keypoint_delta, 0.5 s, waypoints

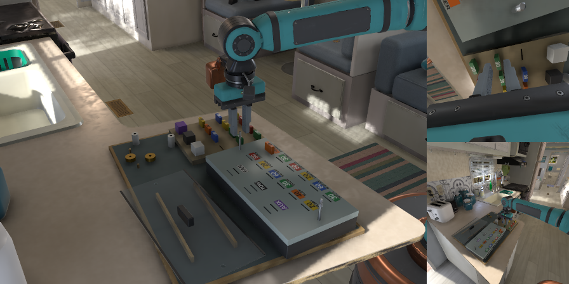R 50 542 964, 1 100 0, -91 1 -41, 21. Camera 608, -1 51 86, 100 3 0

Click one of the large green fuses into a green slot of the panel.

R500526501500501501499500501
